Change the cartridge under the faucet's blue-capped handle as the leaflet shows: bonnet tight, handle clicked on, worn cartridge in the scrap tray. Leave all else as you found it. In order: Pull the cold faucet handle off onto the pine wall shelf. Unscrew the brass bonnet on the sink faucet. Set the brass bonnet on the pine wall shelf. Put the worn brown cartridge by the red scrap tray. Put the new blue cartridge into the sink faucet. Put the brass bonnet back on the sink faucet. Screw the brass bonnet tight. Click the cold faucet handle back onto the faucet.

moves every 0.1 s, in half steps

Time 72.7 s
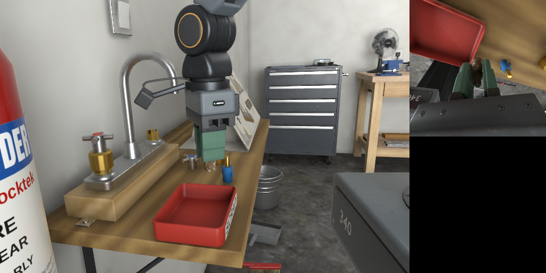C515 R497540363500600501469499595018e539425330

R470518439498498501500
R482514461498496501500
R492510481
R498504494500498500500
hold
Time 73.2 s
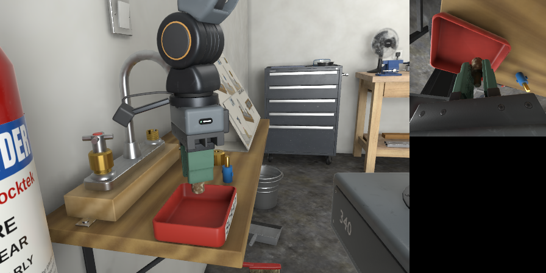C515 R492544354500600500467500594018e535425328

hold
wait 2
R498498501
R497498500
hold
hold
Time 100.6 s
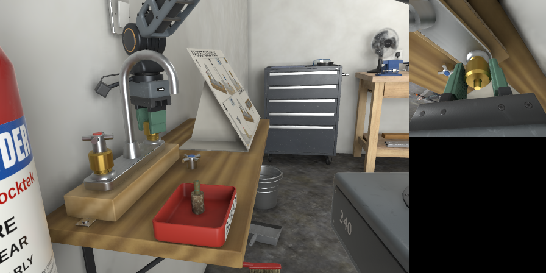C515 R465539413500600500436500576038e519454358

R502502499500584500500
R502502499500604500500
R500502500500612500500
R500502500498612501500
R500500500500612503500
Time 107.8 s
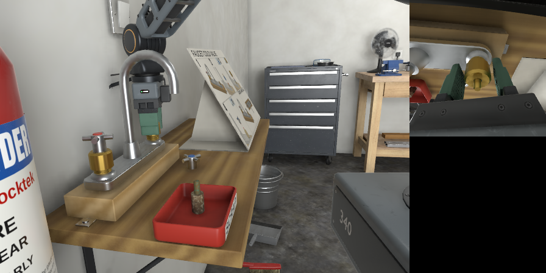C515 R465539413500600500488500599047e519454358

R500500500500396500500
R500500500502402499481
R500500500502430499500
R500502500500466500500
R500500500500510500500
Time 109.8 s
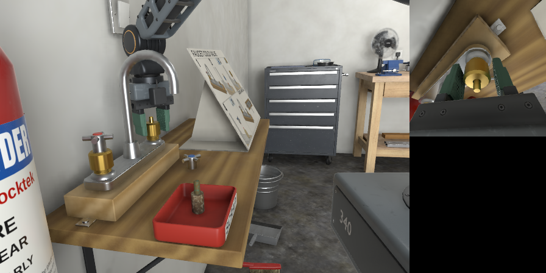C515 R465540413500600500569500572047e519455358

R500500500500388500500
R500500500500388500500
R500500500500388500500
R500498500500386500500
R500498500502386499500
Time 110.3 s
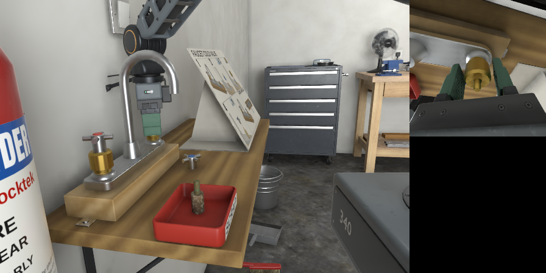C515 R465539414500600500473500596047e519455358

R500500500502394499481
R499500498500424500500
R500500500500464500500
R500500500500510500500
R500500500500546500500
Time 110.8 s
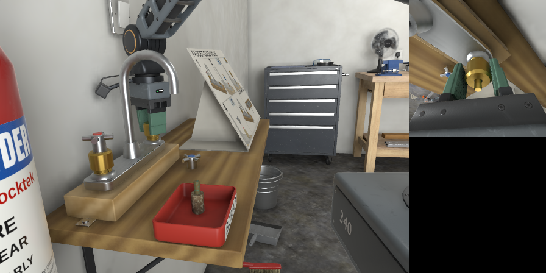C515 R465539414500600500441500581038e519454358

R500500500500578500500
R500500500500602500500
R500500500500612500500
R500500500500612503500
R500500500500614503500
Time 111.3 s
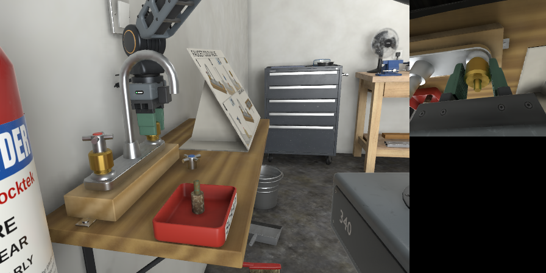C515 R465540413500600500531500595037e519454358

R500500500500614500500
R500500500500612500500
R500500500498606501510
R501500502498576501500
R501500502500538500500
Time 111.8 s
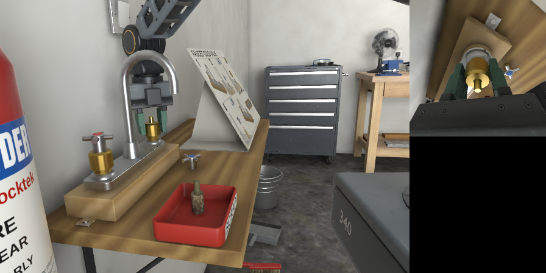C515 R465540413500600500592500539037e518455358

R501500502500492500500
R501500502500454500500
R500500500500420500500
R499500498500398500500
R500500500500388500500
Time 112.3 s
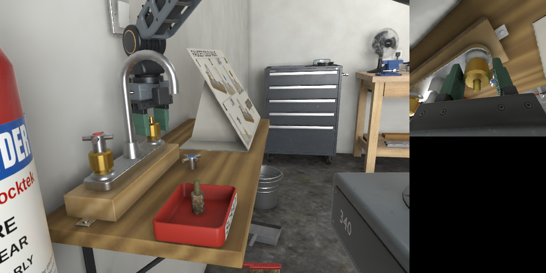C515 R465540414500600500553500585047e519455358

R500500500500388500500
R500500500502388499500
R500500500502386499500
R500500500500386500500
R500500500500394500481
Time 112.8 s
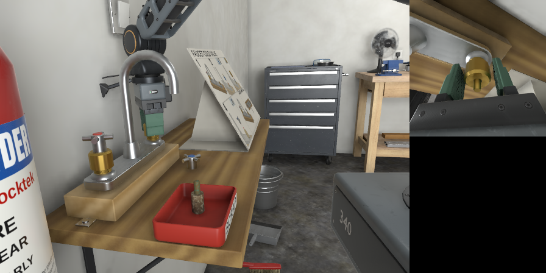C515 R465540414500600500454500589047e519455358

R500500500500424500500
R499500498500464500500
R500500500500510500500
R500500500500546500500
R500500500500578500500
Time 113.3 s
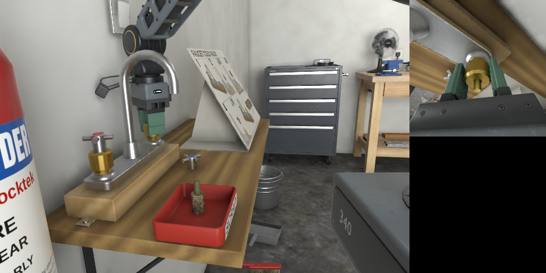C515 R465540414500600500452500588036e519455358

R500500500500602500500
R500500500500612500500
R500500500501614502500
R500500500501614502500
R500498500501614502500
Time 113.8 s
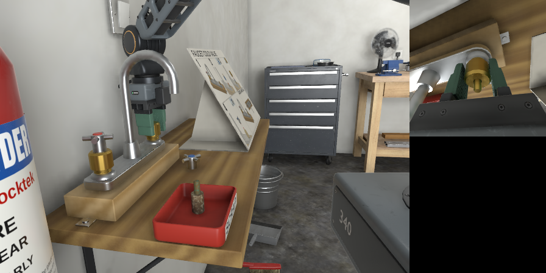C515 R465540413500600500550500586036e518455358

R500498500501612502500
R500498500501606502511
R501498502501576502500
R501498502501540502500
R501498502501516502500
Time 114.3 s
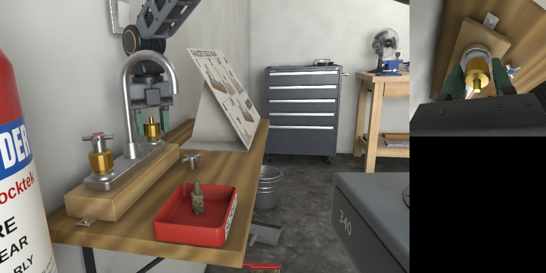C515 R465540414500600500594500535047e519455358

hold
hold
hold
hold
R500500500500458500500
R500500500499416498500
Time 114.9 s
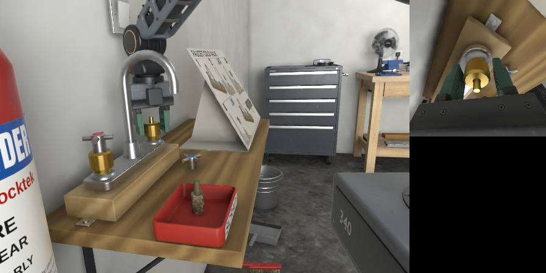C515 R465540413500600500585500553047e519454358

R500500500499398498500
R500500500500398500500
R500500500500398500500
R500500500502396499500
R500500500502396499500
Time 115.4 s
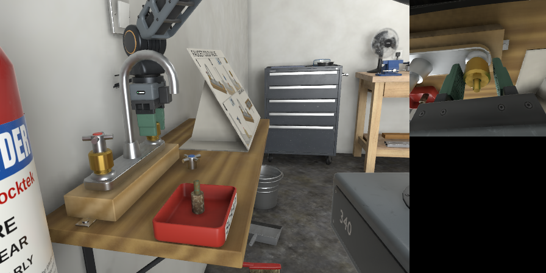C515 R465540414500600500506500600047e519455358

R499500498500398500500
R500500500500398500500
R500500500502404499481
R500500500502432499500
R500500500500466500500
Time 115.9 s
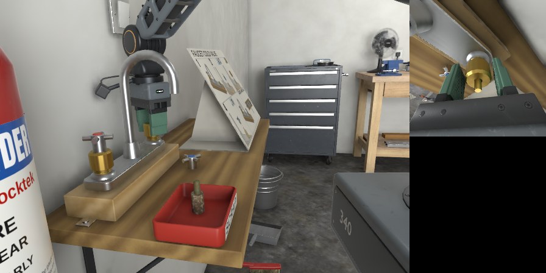C515 R465540413500600500435500576047e519454358

R500502500500508500500
R500500500500546500500
R500500500500580500500
R500500500498602501500
R500500500498612501500
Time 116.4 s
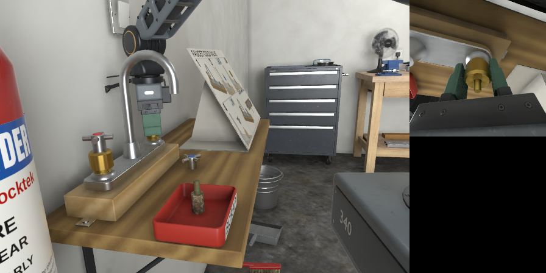C515 R465540413500600500490500599037e518455358

R500500500500614500500
R500500500500614500500
R500498500501612502500
R500498500501614502500
R500498500501608502510
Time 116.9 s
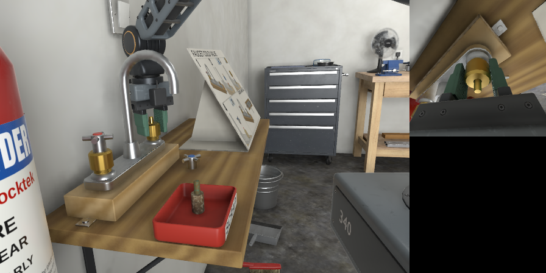C515 R465540413500600500581500559037e518455358

R501498502500576500500
R501498502500536500500
R501498502501492502500
R501500502500454500500
R500502500500420500500
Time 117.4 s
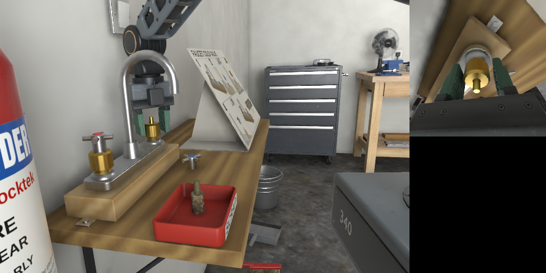C515 R465540414500600500582500557047e519455358

R499502498500398500500
R500500500500388500500
R500500500502386499500
R500500500502386499500
R499498498500388497500
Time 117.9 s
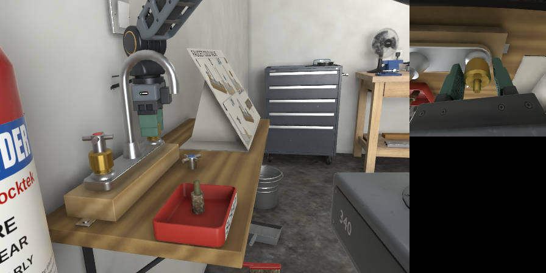C515 R465540413500600500493500600047e519455358

R500498500499388498500
R500500500500392500481
R500502500500424500500
R500500500500464500500
R500500500500510500500
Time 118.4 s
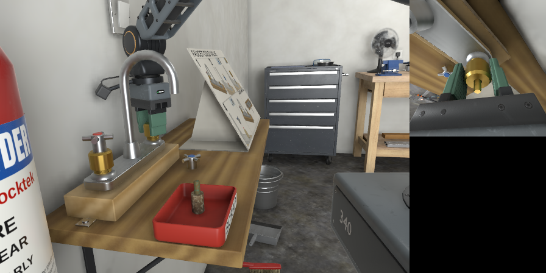C515 R465540414500600500434500575037e518455358

R500500500500546500500
R500500500500580500500
R500500500501602502500
R500500500501612502500
R500500500501614502500
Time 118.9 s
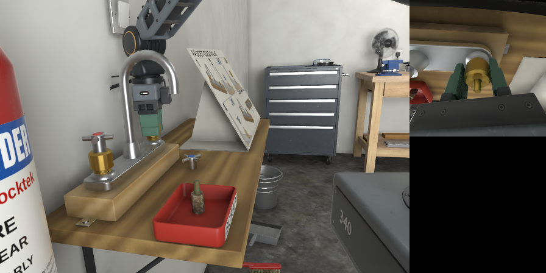C515 R465540413500600500511500599036e518455358

R500498500501612502500
R500498500501612502500
R498498501501614502500
R498498501501608502511
R500498503501576502500
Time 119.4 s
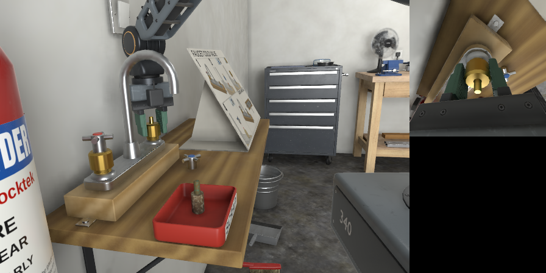C515 R465540413501600500589500545036e518455358

R501498502501536502500
R501498502501490502500
R501500502501454502500
R500502500500420500500
R500500500500398500500
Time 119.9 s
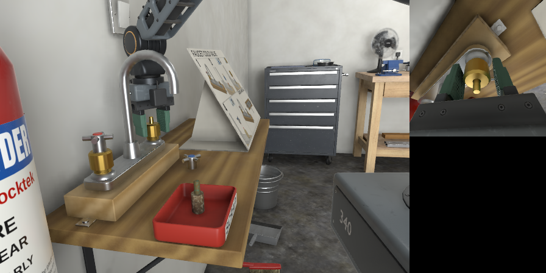C515 R465540413500600500569500572047e519455358

R500500500502388499500
R500500500502386499500
R497500500500386497500
R500500500499388498500
R500500500500388500500
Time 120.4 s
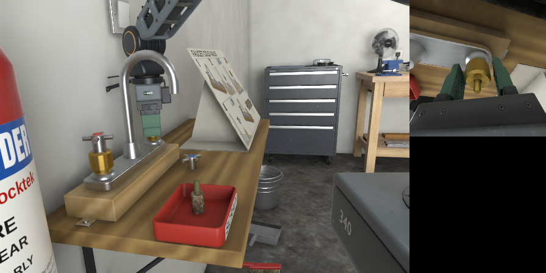C515 R465540414500600500473500596047e518455358

R500500500500394500481
R500500500500424500500
R500500500500462500500
R500500500500508500500
R500500500500548500500
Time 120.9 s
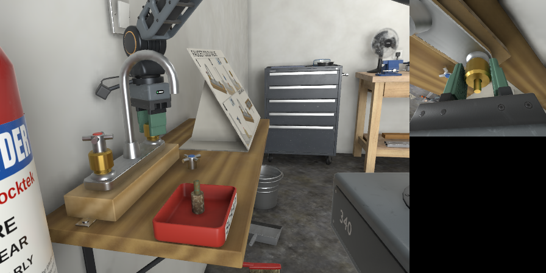C515 R465540414500600500441500580038e519455358

R500500500500580500500
R500500500500602500500
R500500500500612500500
R500500500500614500500
R500500500501612502500
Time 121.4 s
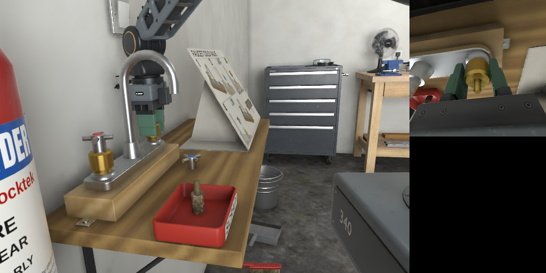C515 R465540413500600500531500595037e518455358

R500500500501612502500
R500500500501614502500
R500500500501608502510
R501500502500576503500
R501498502498540501500
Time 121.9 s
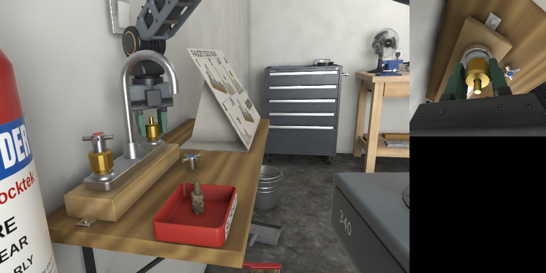C515 R465540413500600500592500538039e518455358

R501498502500516500500
hold
hold
hold
hold
hold
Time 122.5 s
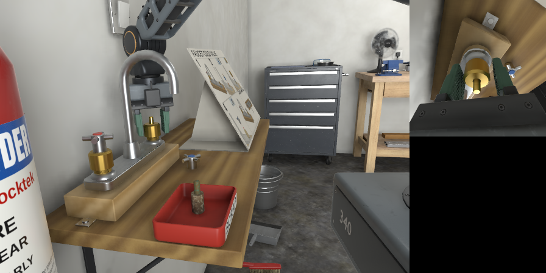C515 R465540413500600500594500535047e519455358

R500500500500458500500
R500500500500414500500
R500500500500398500500
R500500500500398500500
R500500500502396499500
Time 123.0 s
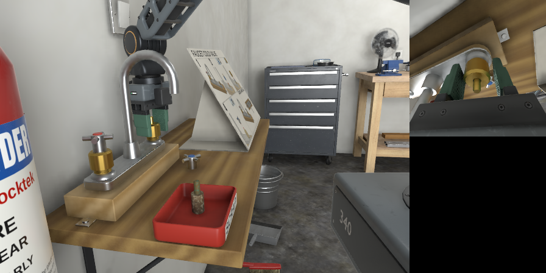C515 R465540413500600500543500590047e519455358

R500500500502394499500
R499500498502396499500
R500500500499396498500
R500500500499396498500
R500500500500402500481
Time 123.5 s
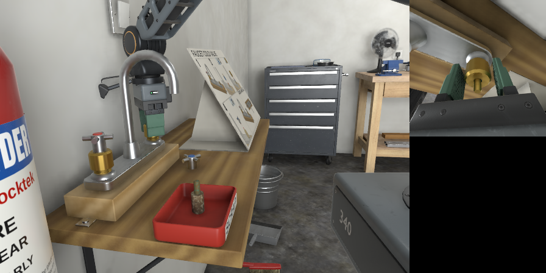C515 R465540413500600500450500587047e518455358

R500500500500430500500
R500500500500464500500
R500502500500504500500
R500500500500536500500
R500500500500564500500
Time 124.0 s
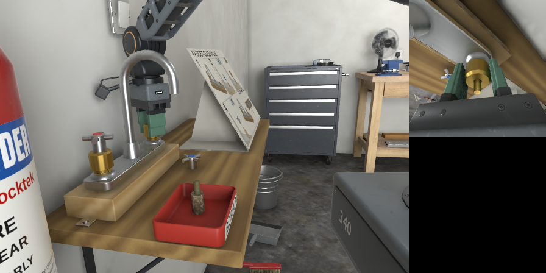C515 R465540414500600500445500584037e518455358

R500500500500584500500
R500498500500592500500
R500498500501594502500
R500498500501594502500
R500498500501596502500
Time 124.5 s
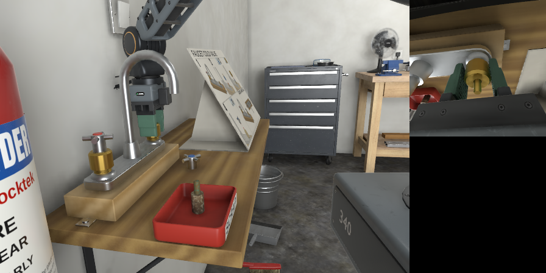C515 R465540413500600500527500596037e518455358

R500498500500594500500
R500498500500590500500
R501498502501566502500
R501498502501538502500
R501498502500520500500
